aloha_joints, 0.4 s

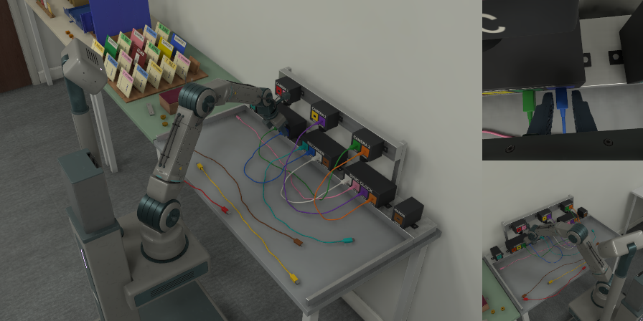R joints -23 31 -5 89 -11 33 26, 688 181 68, 48 0 -88, 1 -100 0, 23. Torso joints 330. Base. Camera -365 -1210 1279, 41 67 -62, 84 -54 -2
[-0.400, 0.547, -0.095, 1.548, -0.186, 0.582, 0.450, 0.20, 0.330, 0.000, 0.000, 0.000]

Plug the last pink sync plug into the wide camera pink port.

[-0.409, 0.508, -0.098, 1.563, -0.188, 0.607, 0.453, 0.20, 0.330, 0.000, 0.000, 0.000]
